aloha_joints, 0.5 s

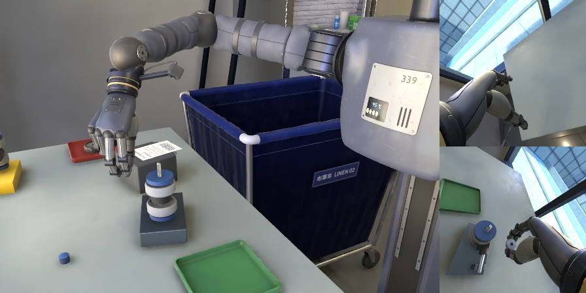R joints 106 58 -107 95 108 -50 -18, 576 -238 143, 0 0 -100, 65 76 0, 19, tips 15 29 124, 24 62 126, 7 65 125, -10 41 58, -21 41 52. L joints 42 64 -6 122 67 -103 31, 466 363 229, 0 0 -100, -100 0 0, 96, tips 15 12 123, 21 -106 124, 4 -106 125, -13 -107 122, -28 -104 102. Torso joints 631. Base. Camera 764 430 465, -48 -79 -39, -85 52 -1
[0.726, 1.112, -0.103, 2.121, 1.167, -1.794, 0.547, 1.00, 0.015, 0.012, 0.123, 0.021, -0.106, 0.124, 0.004, -0.106, 0.125, -0.013, -0.107, 0.122, -0.028, -0.104, 0.102, 1.844, 1.006, -1.864, 1.664, 1.888, -0.873, -0.310, 0.20, 0.015, 0.029, 0.124, 0.024, 0.062, 0.126, 0.007, 0.065, 0.125, -0.010, 0.041, 0.058, -0.021, 0.041, 0.052, 0.631, 0.000, 0.000, 0.000]

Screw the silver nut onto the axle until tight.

[0.723, 1.110, -0.105, 2.122, 1.164, -1.791, 0.548, 1.00, 0.015, 0.012, 0.123, 0.021, -0.106, 0.124, 0.004, -0.106, 0.125, -0.013, -0.107, 0.122, -0.028, -0.104, 0.102, 1.950, 1.017, -1.848, 1.852, 1.876, -0.925, -0.175, 0.05, 0.016, 0.041, 0.121, 0.023, 0.056, 0.124, 0.006, 0.059, 0.123, -0.010, 0.042, 0.056, -0.021, 0.042, 0.051, 0.632, 0.000, 0.000, 0.000]
